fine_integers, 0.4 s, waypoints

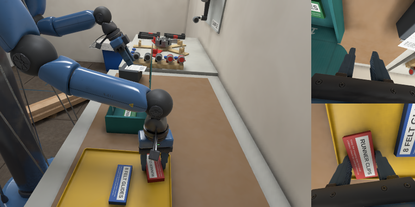R 538 -272 28, -1 0 -100, -99 -16 1, 51. L 404 200 185, 51 0 -86, 0 100 0, 34. Base. Camera 530 -688 512, 1 85 -53, 100 3 5
53768,-27176,2780,23942,-20276,-53,5126,40364,19990,18457,2,26034,-4,3429,0,0,0

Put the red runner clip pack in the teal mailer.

53806,-27181,3026,23949,-20279,-40,4569,40354,19991,18462,3,26033,-3,3429,2,14,2
